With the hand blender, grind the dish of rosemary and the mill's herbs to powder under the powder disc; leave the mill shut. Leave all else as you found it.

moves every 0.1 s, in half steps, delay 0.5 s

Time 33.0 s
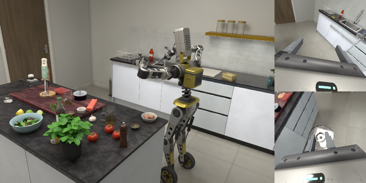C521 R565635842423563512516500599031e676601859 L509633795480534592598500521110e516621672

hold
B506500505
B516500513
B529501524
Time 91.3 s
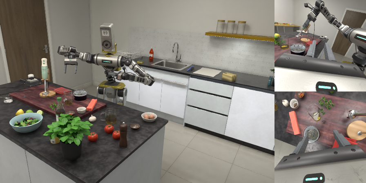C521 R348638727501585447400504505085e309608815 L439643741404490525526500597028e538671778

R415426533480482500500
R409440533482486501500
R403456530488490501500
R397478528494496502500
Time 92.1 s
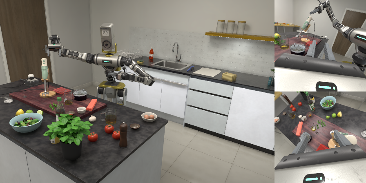C521 R313607741517564425402501479088e303617838 L439643741404490525526500597028e538672778

R487520493
R496512494
R500506496
hold
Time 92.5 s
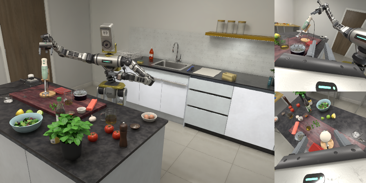C521 R293607746518562424403500477088e303619839 L439643741404490525526500597028e538671778

hold
hold
R502508496
R505516492
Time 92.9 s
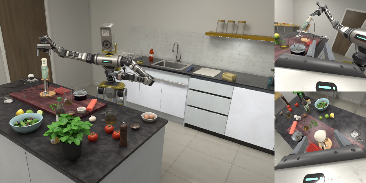C521 R289610745518562424403500477088e302620839 L439643741404490525526500597028e538671778

R507524487502500500500
R507530483502500500488
R508536479
R508538479500500500482
R506536480
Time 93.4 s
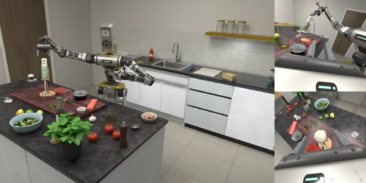C521 R290611744518562424403500477088e302620839 L439643741404490525526500597028e538671778

R503532484
R503526488
R503518492
hold
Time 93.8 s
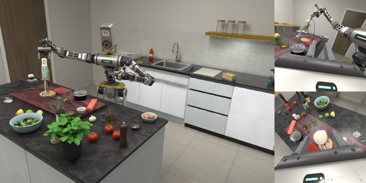C521 R291617741518563425403500477076e302622839 L439643741404490525526500597028e538671778

hold
R500500500500500500460
R500500500500500500460
R500500500500500500460
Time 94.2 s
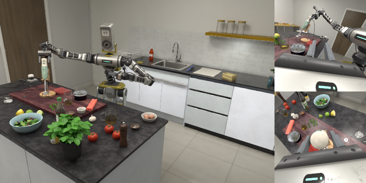C521 R292625737518563425403500477065e302623839 L439643741404490525526500597028e538671778

R500500500500500500460
R500500500500500500490
R500496498502500500490
R502492494504500500490e503482492
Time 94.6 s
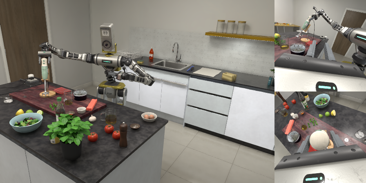C521 R292626737518563425403500477051e302624839 L439643741404490525526500597028e538671778

R503484488510500503500e504476474
R505478482514500505500e506470456
R508474473518500505500
R511470467520500506500
R513466459520500506500
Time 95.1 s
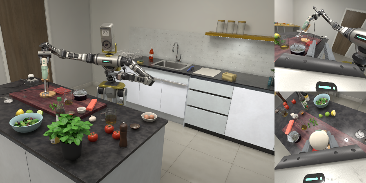C521 R292626736518564425403500477044e302623839 L439643741404490525526500597028e538672778

R514462453518500505500
R512466453514502503500
R512474455508502503500
R509482465504500502500
